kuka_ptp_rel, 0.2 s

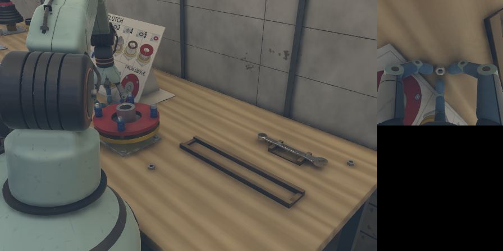R joints -52 59 69 -7 48 -63, 366 497 9, -1 0 -100, -49 87 0, 30, tips 0 -23 132, 20 12 132, -20 11 132. Torso joints 285. Base. Camera -217 -504 544, 61 63 -48, 72 -70 0

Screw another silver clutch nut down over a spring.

PTP_REL {A1 0.04, A2 0.86, A3 -0.41, A4 -0.05, A5 -0.45, A6 0.03}
GRIP(25.2)
SET_thumb({thumb_x 0.0, thumb_y 0.8, thumb_z 0.5})
SET_index({index_x 0.4, index_y 0.0, index_z 0.7})
SET_middle({middle_x 0.1, middle_y -0.4, middle_z 0.7})
